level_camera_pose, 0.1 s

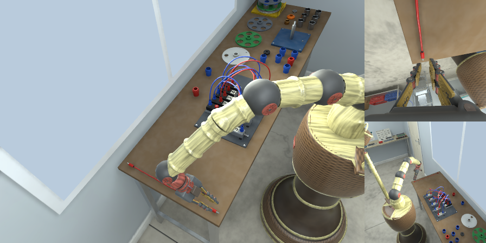R -10 1089 427, 52 85 -11, 52 -20 83, 23. Base. Camera 2012, -9 78 62, 99 11 0
R498772357552585489552480583023 B500500500

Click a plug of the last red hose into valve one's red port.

R498778357552585488552480583023
